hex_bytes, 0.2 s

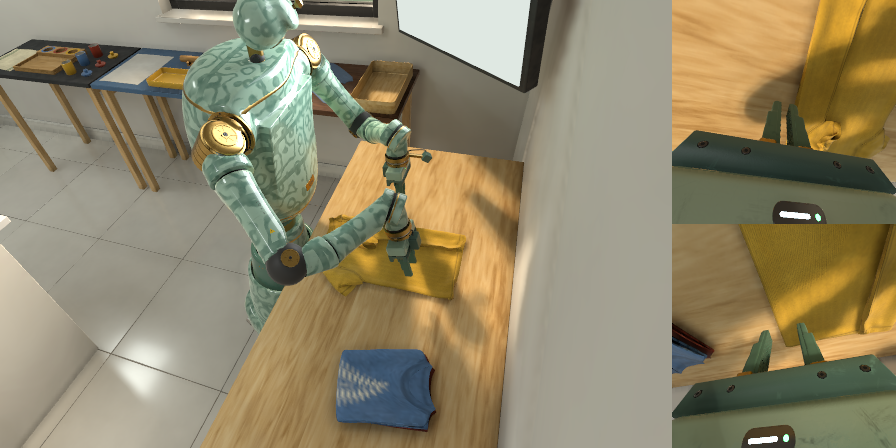R 121 922 742, 24 96 -10, 34 2 94, 36. L 125 915 1015, 9 99 -12, -35 -9 -93, 10. Base. Camera 1015, -6 71 70, 100 9 0

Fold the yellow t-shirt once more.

6DD8CA8878057A9801AB56AE8378237F27717F2F0C800800800
